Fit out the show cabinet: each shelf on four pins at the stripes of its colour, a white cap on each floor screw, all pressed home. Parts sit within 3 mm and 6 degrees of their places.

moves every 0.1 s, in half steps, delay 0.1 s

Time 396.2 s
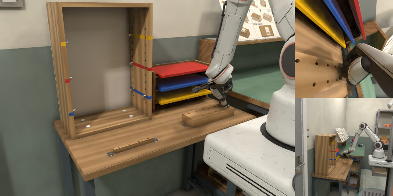C520 R591607525543588521498477597000t524553654i526580657m509562602r486557590l470556582e576463437

Ri500498499r499501499
Rm500500499
R501496498
R501492498
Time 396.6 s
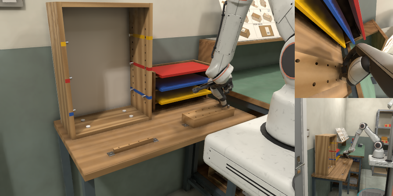C520 R591607525543588521498477597000t524553655i526580657m509562600r486558589l470557580e576462437

R501486498
R499478497501498498500
R496468498501498494500
R490464493502494486500
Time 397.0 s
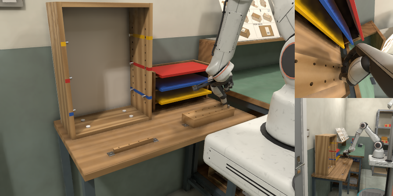C520 R591603525544587522497477597000t525553655i526579657m509562600r486558589l470557580e576461435

R478466486504490476500
R462468477504486469500
R444468467503486467500
R430468459504484465500
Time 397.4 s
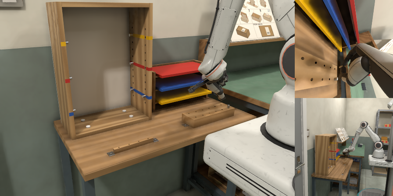C520 R585596522557577528485476596000t525553655i526579657m509562600r486558589l470557580e572458431

R422470453504484465500
R416472447503482467500
R412472442503482467500
R410472442503484467500
